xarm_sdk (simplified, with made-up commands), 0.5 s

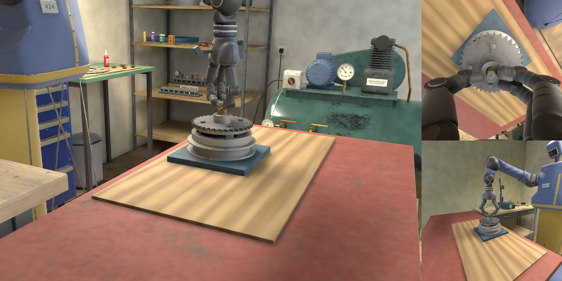R 794 -232 151, 0 0 -100, -57 82 0, 23, tips 0 -24 159, 15 23 160, -15 22 160. Camera 1045 -1259 374, -25 92 -29, 96 27 3
arm.set_servo_cartesian([794.3, -232.0, 151.2, 179.9, 0.0, -145.5])
arm.set_gripper_position(131)
arm.move_thumb(0.0, -23.6, 158.6)
arm.move_index(15.2, 22.6, 160.3)
arm.move_middle(-15.2, 22.1, 159.9)

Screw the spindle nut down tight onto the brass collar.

arm.set_servo_cartesian([794.6, -232.0, 151.0, 180.1, -0.1, -88.6])
arm.set_gripper_position(133)
arm.move_thumb(0.0, -23.5, 158.6)
arm.move_index(15.2, 22.7, 160.2)
arm.move_middle(-15.2, 22.1, 160.1)
